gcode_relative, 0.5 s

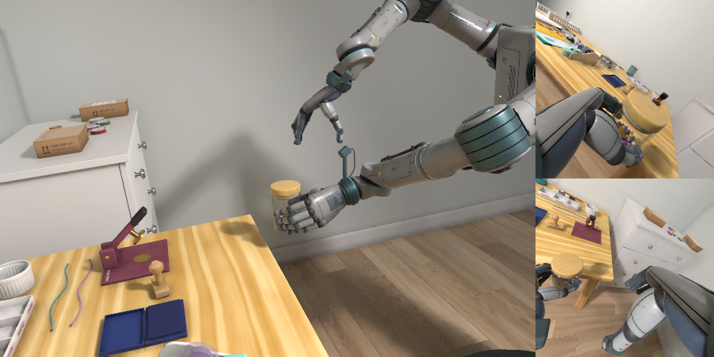R 583 77 203, -3 10 -99, 99 -11 -4, 93, tips 15 -7 122, 21 101 120, 4 102 123, -12 102 120, -28 100 100. L 651 227 80, 92 -24 -31, -25 -97 1, 62, tips 14 -6 123, 20 -83 123, 4 -84 123, -12 -83 119, -28 -89 104. Camera 458 1170 493, 22 -92 -33, -97 -20 -11

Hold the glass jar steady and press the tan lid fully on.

T1 G91 G1 X18.4 Y72.3 Z-27.3 A-5.1 B-1.1 C4.1 S93.1
T2 G91 G1 X-38.8 Y-54.5 Z-1.2 A-0.3 B-0.1 C-1.7 S46.8
T2 M100 (thumb) 1.0 -0.4 0.0
T2 M100 (little) -0.4 3.3 1.1
